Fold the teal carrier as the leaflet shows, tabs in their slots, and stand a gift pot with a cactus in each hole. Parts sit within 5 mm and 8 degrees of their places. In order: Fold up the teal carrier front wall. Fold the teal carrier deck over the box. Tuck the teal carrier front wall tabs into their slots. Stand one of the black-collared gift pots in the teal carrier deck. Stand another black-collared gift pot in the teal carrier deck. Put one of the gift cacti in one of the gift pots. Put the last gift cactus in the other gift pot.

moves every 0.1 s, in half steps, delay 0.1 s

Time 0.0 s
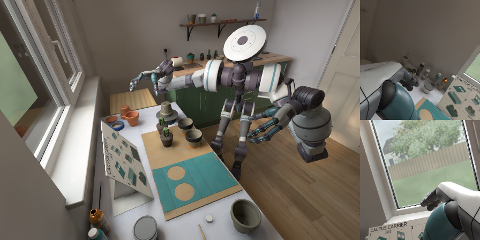C533 R446594472492555417408464485119t521486652i530630654m506630655e451642612 L571605393420554526532501595119t521513652i530370654m506370654e680676424

hold
Re500492506
Re501480514
Re501472520
Re501468523
Re501470520
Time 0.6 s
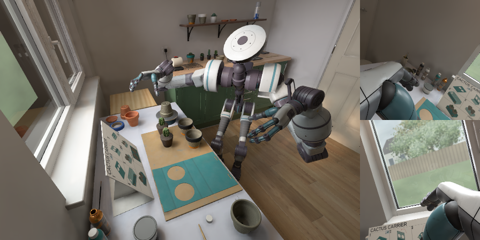C533 R446594472493555417408464485119t521486652i530630654m506630655e452637616 L571605393420554526532501595119t521513652i530370654m506370654e680676424

Re501472517
Re501474517
Re502474515
Re502476515
Re502476513
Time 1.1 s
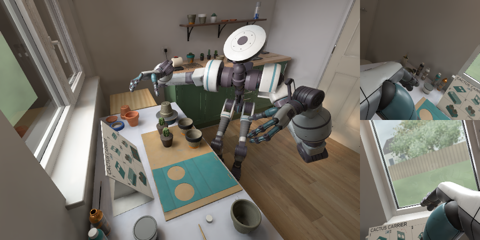C533 R446594472493555417408464485119t521486652i530630654m506630655e452632620 L571605393420554526532501595119t521513652i530370654m506370654e680676424

Re502478513
Re502478510
Re502480510
Re502482510
hold
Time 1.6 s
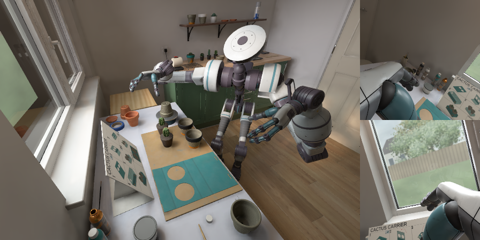C533 R446594472493555417408464485119t521486652i530630654m506630655e453625623 L571605393420554526532501595119t521513652i530370654m506370654e680676424

hold
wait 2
R500494500 L500494500e506492500
R501484501e498496496 L501484501e511478499
R501474501e498492493 L501474501e516466501
R501466501e498484493 L501466501e516458503
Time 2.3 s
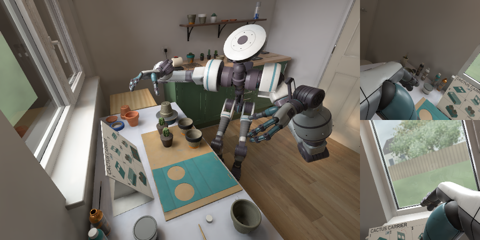C533 R446592472493555417408464485119t521486652i530630654m506630655e453624623 L571604393420554526532501595119t521513652i530370654m506370654e681674424

R500460500e498474493 L500458500e514452505
R500452500e498466493 L500452500e511446502
R500444500e497462492 L500446500e510442498
R500440500499500501500e495458490 L500442500499500501500e510440495
R500450500e498462496 L500450500e508448500
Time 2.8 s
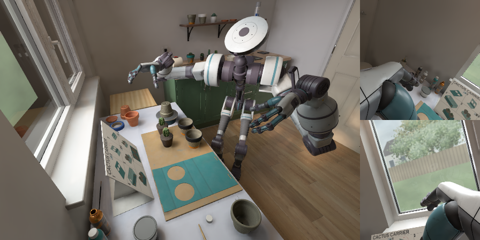C533 R447580473493555417408464485119t521486652i530630654m506630655e452617621 L572592393420555526532501595119t521513652i530370654m506370654e684660424

R500460500e500466497 L501458499e507454504
R499458501e500464497 L500458500e506454503
R499458501e500464497 L500460500e506454503
R500458500e498464496 L500458500e504454501
R500458500e498464496 L500458500e504454501
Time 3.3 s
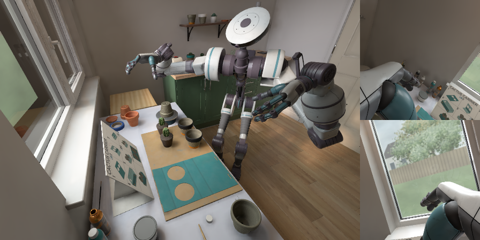C533 R447568473492554416408464485119t521486652i530630654m506630655e451607620 L572579393420554526532502595119t521513652i530370654m506370654e686647424

R501460501e500464497 L501458501e504456501
R501458501e500464497 L501458501e504456504
R501456501e500462497 L501454501e504452504
R500456500e501460499 L500456500e506452505
R500456500e501460499 L500456500e506452505
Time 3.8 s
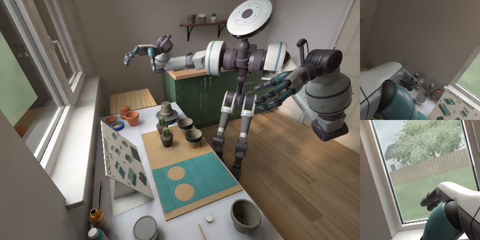C533 R447556473492554416408464485119t521486652i530630654m506630655e451597619 L572568393420554526532502595119t521513652i530370654m506370654e687635425

R500456500e501460499 L500456500e507452507
R501456501e501460501 L501456501e507450507
R501456501e501460501 L501458501499500499500e508450510
R500452500e501456501 L500452500e508446510
R499450501e501454501 L500450500e509444511
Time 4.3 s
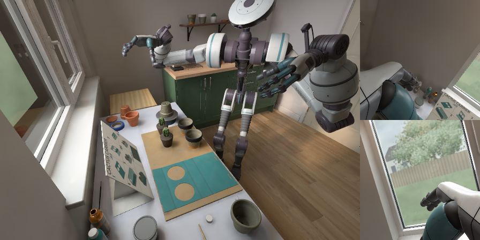C533 R447545473492554416408464485119t521486652i530630654m506630655e451586618 L572556394420554526532502595119t521513652i530370654m506370654e689622427

R499454501500500500500e503456503 L500454500e509448514
R501456501e503456503 L501456501e508448515
R501456501e503456503 L500458500e509448517
R500458500e504458501 L500460500e511448518
R499466499e506464500 L500466500e511452521
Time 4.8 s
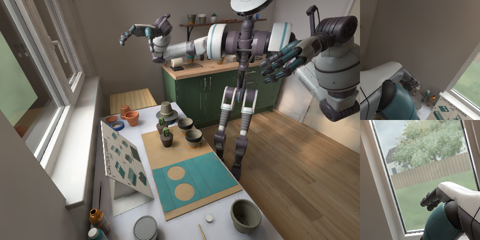C533 R447532473492554416408463485119t521486652i530630654m506630655e452574619 L572544394420555525532503595119t521513652i530370654m506370654e691607430

R500474497e506472500 L500474497e511458526
R500486497e507486495 L500488497e511468526
R498494496501500499500e505504488 L497498497503498500500e508480515
R497508494e502516486 L497508497
Re501514487 L498504496
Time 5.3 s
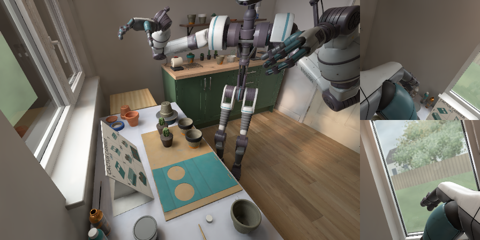C533 R447527473493554416408464485119t521486652i530630654m506630655e453569618 L572538393420554526532502595119t521513652i530370654m506370654e694597436

hold
hold
hold
hold
B501502497
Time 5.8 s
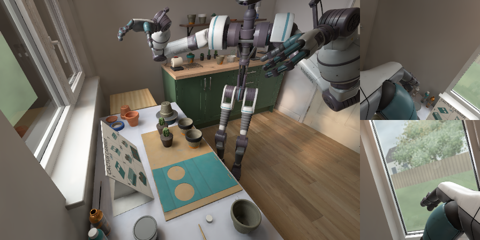C533 R447527472493555417408464485119t521486652i530630654m506630655e453571616 L572539393420554526531501595119t521513652i530370654m506370654e694597436

B502506493
L500498500 B503510488
R504498498 B504513484
B505517480
B507520476
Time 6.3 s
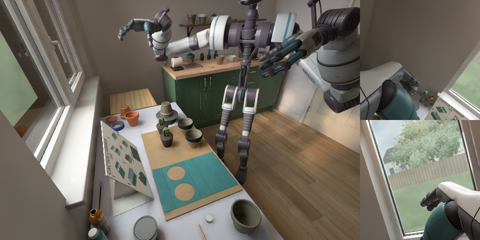C533 R446528475490555417407464487119t521486652i530630654m506630655e458571619 L569539392421554528534501594119t521513652i530370654m506370654e693597431

B508523471
B509526468
B510529465
B511531462
B511533459
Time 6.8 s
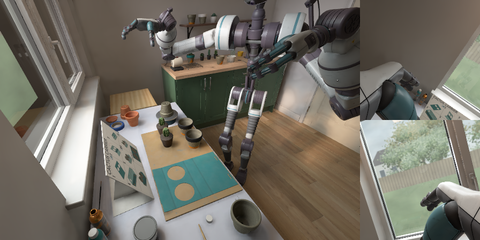C533 R447527485480555419407464499119t521486652i530630654m506630655e479571627 L559539388425554537545501589119t521513652i530370654m506370654e685597409

B512535457
B513536455
B514537453
B514538452
B514539451
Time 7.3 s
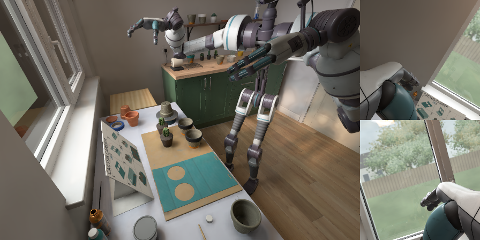C533 R450527497469555422407464513119t521486652i530630654m506630655e499572632 L546539384431554548558502581119t521513652i530370654m506370654e676597389

B514540451
B514540451
B513539452
B513538453
B513536455
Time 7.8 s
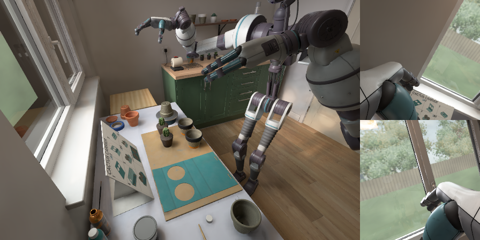C533 R456527511455555429411464529119t521486652i530630654m506630655e529572635 L530539383441554560572501570119t521513652i530370654m506370654e658597364

B513535456
B512534458
B511532461
B510529464
B509526467
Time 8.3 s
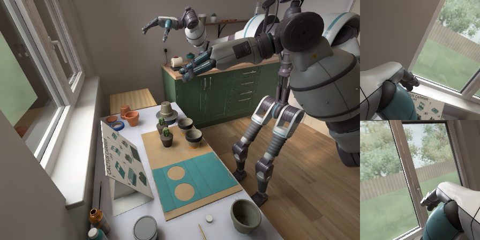C533 R463527523444555438417464544119t521486652i530630654m506630655e559571633 L514539384452554569583501556119t521513652i530370654m506370654e636597342

B508524471
B507521475
B505517479
B504514483
B503510487
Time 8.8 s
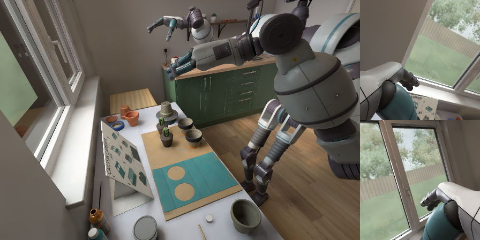C533 R468527529438555444422464551119t521486652i530630654m506630655e573571630 L506539386459554573588501548119t521513652i530370654m506370654e624597334

B502507491
hold
hold
hold
hold
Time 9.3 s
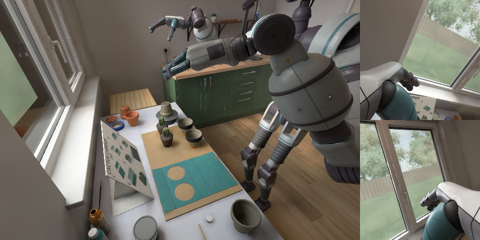C533 R470527531437555445423464553119t521486652i530630654m506630655e575571629 L504539387460554574589501546119t521513652i530370654m506370654e622597332

hold
hold
R487528494504496496500 L491512498497502497500
R472558486509490490500 L480524498496502496500
R461582481512486484500 L470536500495504493500
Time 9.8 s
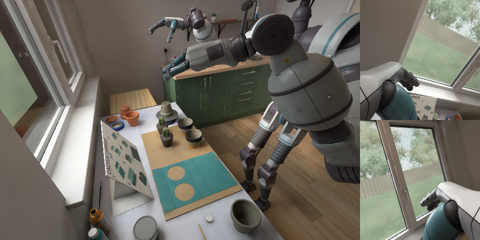C533 R468533529441559445420465549119t521486652i530630654m506630655e575571629 L503541386462556573589501545119t521514652i530370654m506370654e621597333

R456590480513484482500e497474506 L466540499494504492500
R456596474515482481500 L464544498492504490500
R462596468515480484500 L466548496491504489500
R468596461513478485500 L466552496491506489500
R471596455513476485500 L466550496491506492500
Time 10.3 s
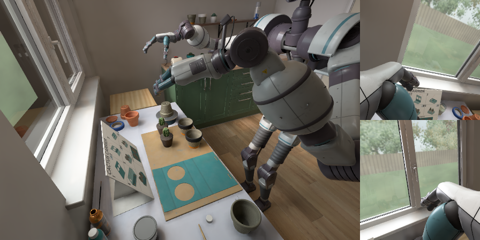C533 R458559522460574445409474531119t521486652i530630654m506630655e572568628 L494554386471564571591496541119t521514652i530370654m506370654e617596334

R475592447515474486500 L466550499491504492500
R477592442514474488500 L467552497490504491500
R481588437512472489500 L469554499491506489500
R487586431512470492500 L472554499491506489500
R492582428512470492500 L474554498491506492500
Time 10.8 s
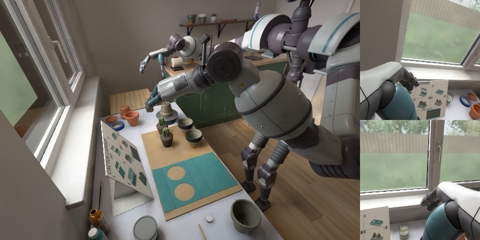C533 R454584506483584448402482504119t521486652i530630654m506630655e561580617 L486568386481572567593490536119t521514652i530370654m506370654e612596337

R496582424511468494500 L474554498491506492500
R500578422511468497500 L474554496490506491500
R503576419511468497500 L476556497490506491500
R506570416511466497500 L479556497490506491500
R511568413510466498500 L479560497489508488500
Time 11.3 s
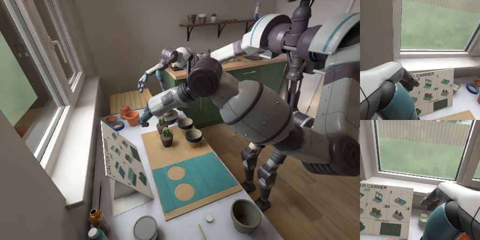C533 R455605486502590456405488473119t521486652i530630654m506630655e551591602 L480583385492579561594485532119t521514652i530370654m506370654e607596340

R515566411510466501500 L481556494488508489500
R518566411509466502500 L483558495490508491500
R521562411509464502500 L484558494490508491500
R524560411509464502500 L486558495488508489500
R524558411507464504500 L488558492488508489500
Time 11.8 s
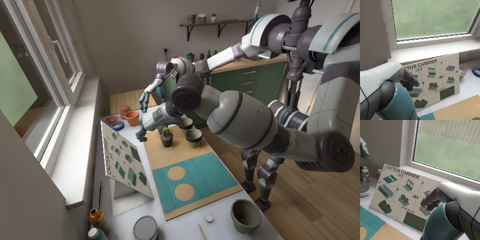C533 R460622462513593466419491442119t521486652i530630654m506630655e543599584 L475599383505584553594479526119t521514652i530370654m506370654e602595343

R527558411506464505500 L490560491488508489500
R529556411507464507500e474518433 L488560489488508489500
R531554412507464507500 L491556489488508489500
R534552415506464508500 L492558488488508489500
R534552418506464508500 L495558485488508489500
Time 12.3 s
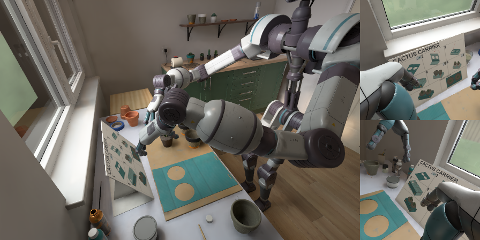C533 R468637439518596478443492418119t521486652i530630654m506630655e536604566 L473615380518588544593471521119t521514652i530370654m506370654e597594346

R534550418506464508500 L498558485487510488500
R534550420508464510500 L499558483487510488500
R536552422506464511500 L499556480489510488500
R533552425506464511500 L502556477488510486500
R533552427506464511500 L503554476487510488500e486488506
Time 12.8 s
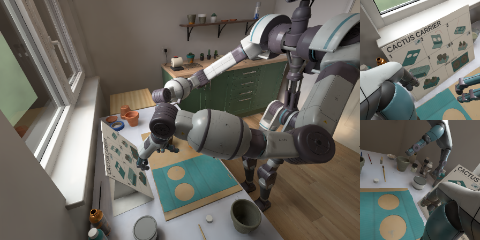C533 R476649421515598489472493404119t521486652i530630654m506630655e533607550 L473629375530589533591463516119t521514652i530370654m506370654e594593348

R533552430506466511500 L504554474487510488500
R531552433505466512500 L508552470487510488500
R528552436506466514500 L508550470487510488500
R525554439506466514500 L511546467487510488500
R524552441508466515500 L511542467487510488500
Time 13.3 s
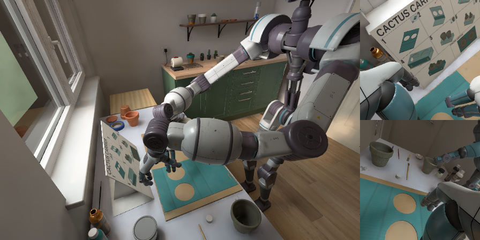C533 R484664403507600498504498400119t521486652i530630654m506630655e532609529 L476643367543588519588454513119t521514652i530370654m506370654e589591351

R520550445508466515500e498492428 L510538468488508489500
R519548449506468514500e499490432 L508530473491508489500
R515540460505474512500 L507522477491506492500
R511530470505480510500 L506518484493504493500
R506516484503490506500 L505512491
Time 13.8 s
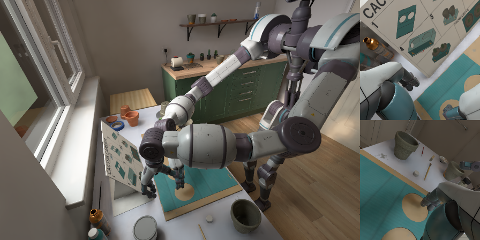C533 R488676391494600504532506405119t521486652i530630654m506630655e532608511 L478651359552585509584447511119t521514652i530370654m506370654e586590353

L501504499499502499500
L500500500
hold
R500502500 L500504500
R496514499500498500500 L496526502
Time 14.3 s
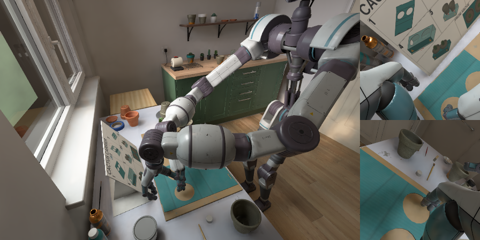C533 R489677390493600505534507406119t521486652i530630654m506630655e533607507 L479652358554584507583446511119t521514652i530370654m506370654e585589354

R490526499 L492552506501500499500
R487532499500498500500 L489572509503500494500
R483528501 L488576508503500494500
R484516499 L490566508
R487512499501500501500 L496554507499500499500
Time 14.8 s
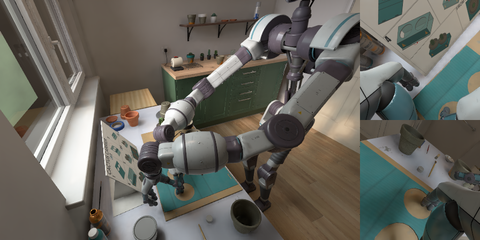C533 R486683389493600504536506407119t521486652i530630654m509631654e534608503 L477669360557582509581442510119t521514652i530370654m506370654e579592364

R491512498m497499501 L502540504
L503526503
Rm496499501 L510514501
Rm495499501 L513504504
L513500504
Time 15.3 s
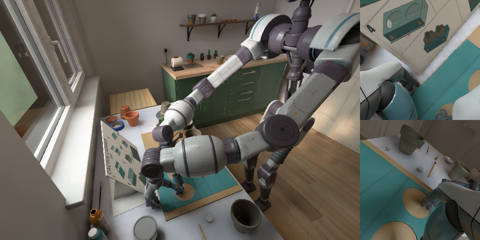C533 R485683389493600502537505407119t521486652i530630654m509631654e534608502 L479675362557582508581442511119t521514652i530370654m506370654e579595365

Rm494499501 L512500505
Rm494499501 L506498503503500497500e502494491
Rm494499501 L503494500503500494500i501504502
L500488500504502493500
L500486500505502491500i501505502
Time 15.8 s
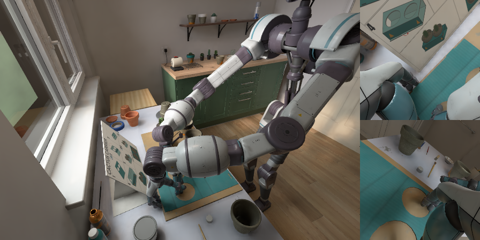C533 R486683388493600502537505407119t521486652i530630654m506630654e534608502 L481673362558581509580441510119t521514652i529368653m506369654e582595363

L501484501504500490500
R493510502m496499502 L504480501504500490500i501505502
L507476504502502491500i501507503
L512474505502502491500
Rm496499501 L520476507i501510504
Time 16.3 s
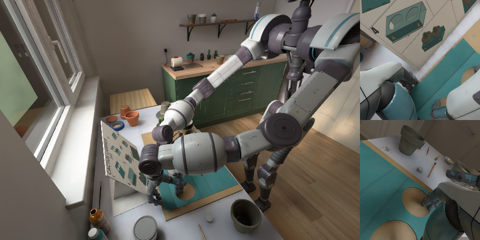C533 R485683389493600502538504408119t521486652i530630654m506630655e534608503 L482667363563577510576436509119t521514652i529365651m506368654e579592363

L527478511i502512504
L536484514503502500500i502514505m501503501
Rm496499500 L542490516501502501500i502513505
L543496515500500503500m500501500
L542500513499500504500m500499500
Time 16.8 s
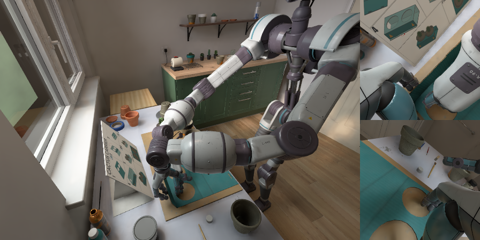C533 R485683389493600502538504407119t521486652i530630654m506630655e534608503 L489663366561579510578438509119t521514652i530373654m506371655e588596356

L539504514499502504500
L537508512499502504500i500507502
L530510511500500503500i500506502
L520510507501500501500
L494506497504500496500
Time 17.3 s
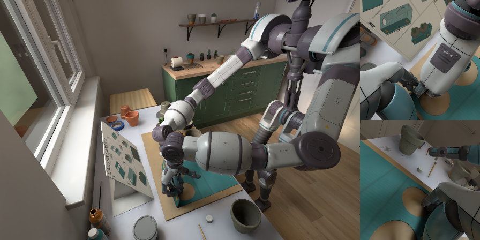C533 R485683389493600502538505407119t521486652i530630654m506631654e534608503 L497663369555583508583445511119t521514652i530369653m506370655e601601348

L470506486508498491500
L454510480512494489500
R496508502 L451518477515492489500i500504501
R506494505 L456528480514492491500i500501500
R518476510m497498501 L464530486511494494500i500499500
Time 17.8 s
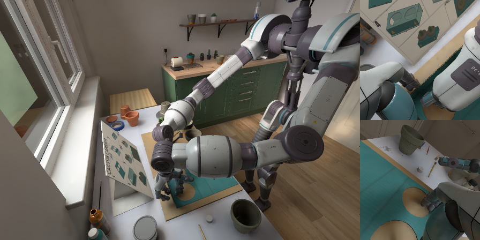C533 R486683389493600503537505407119t521486652i530630654m505631654e534608503 L488666365559579518579439509119t521514652i530378656m506370655e592599354

R532452518503502503500 L472520510506498500500i500495499
R547442526499500504500m502500500 L478506537i500493498
R567460542496500507500m503501499 L483504549500502503500i500494498e484498521
R579486555493500510500 L484506550e483498519
R587500559491498510500m502502499 L487504532e488500513
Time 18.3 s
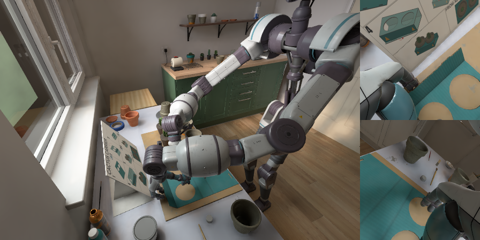C533 R500672398486599501536506407119t521486652i530630654m505629654e534611524 L482669373560577522578438507119t521515651i530373654m506370655e582596363

R584504562491498510500 L493502510500500500500e496502504
R584504559491498510500e527522602 L499500499
R585506561492500512500
R585504561492500512500
R585508561491498510500
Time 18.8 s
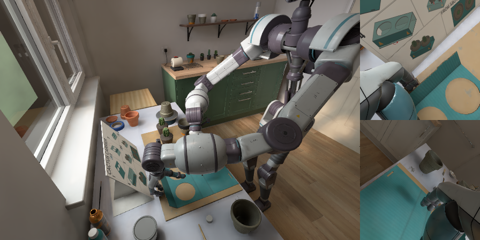C533 R519673412475597494536503407119t521486652i530630654m506630654e540617546 L481669374560577522578438507119t521514652i530373654m506370655e581596364

R579514558491498510500
R568524553493498510500
R536536529
R505544507499500501500
R494532497
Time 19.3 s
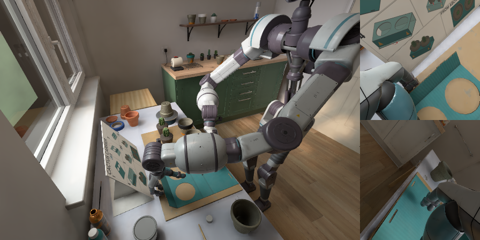C533 R534678423468594488537500407119t521486652i530630654m506630654e551622565 L481669374560577522578438507119t521514652i530373654m506370655e581596364

R496514499
hold
hold
hold
hold
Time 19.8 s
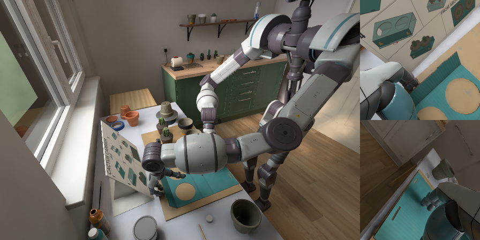C533 R534681423468594488536500407119t521486652i530630654m506630654e552623564 L481669374560577522578438507119t521514652i530373654m506370655e581596364

hold
L500504500
hold
hold
hold
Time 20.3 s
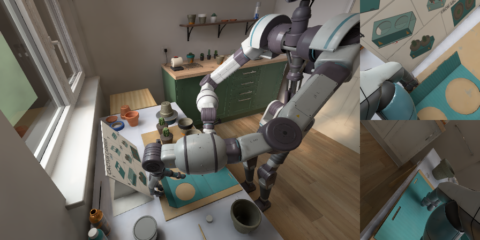C533 R534681423468594488536500407119t521486652i530630654m506630654e552623564 L481670374560577522578438507119t521514652i530373654m506370655e581597364

R500508500 L509496502
R499516499 L517492505
R500520497501498501500 L523490504501500499500
R500518497 L524490503
L517488499507504501500
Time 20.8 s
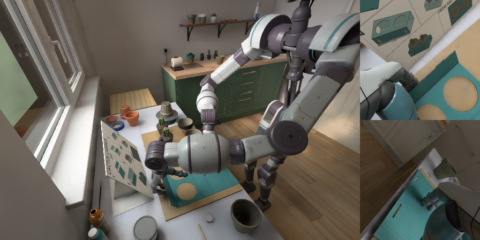C533 R533683423467594487537500407119t521486652i529629654m506630654e552623564 L484668375560577523578438507119t521514652i530372654m506370655e585598361

L511488494513506501500i499498499
Ri502500500 L508482488517510502500
L509478487520514505500
R499510499i503500500 L515474486524518506500i500497499
L518470486527518506500i500496499
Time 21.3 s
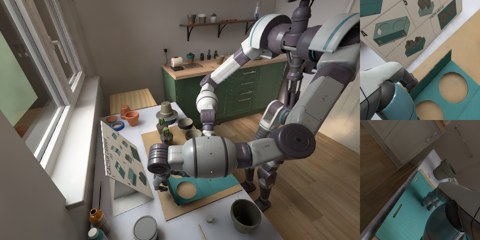C533 R533684423468594486538499407119t521486652i529630653m506630654e553623564 L487663373560576527580440491119t521514652i529372654m506370655e588599358

L520470483530520508500
L522470485530522511500i501499500
L523470489530522511500
Ri503499500 L525470490530522511500i501503501
L526474492530522511500i501503501
